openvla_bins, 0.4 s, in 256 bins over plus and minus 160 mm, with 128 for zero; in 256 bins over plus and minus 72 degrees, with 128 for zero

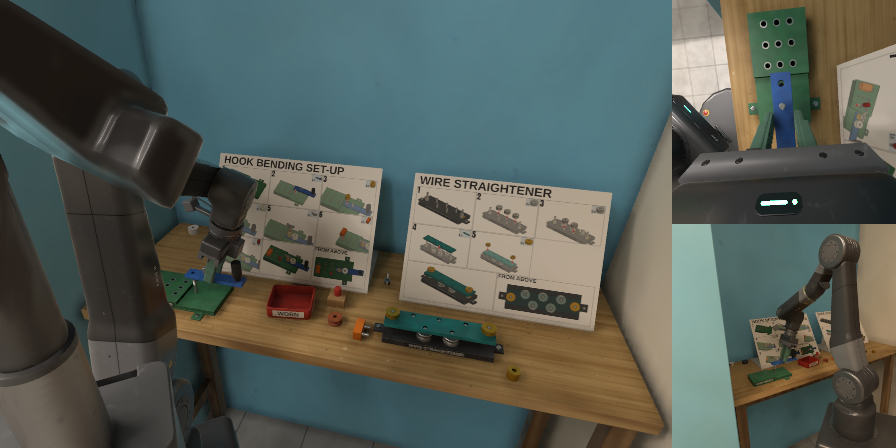R -276 109 965, -34 77 54, 24 -48 84, 27. Base. Camera 659, 1 -87 -50

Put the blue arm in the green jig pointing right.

128 135 132 128 128 127 1 128 128 128
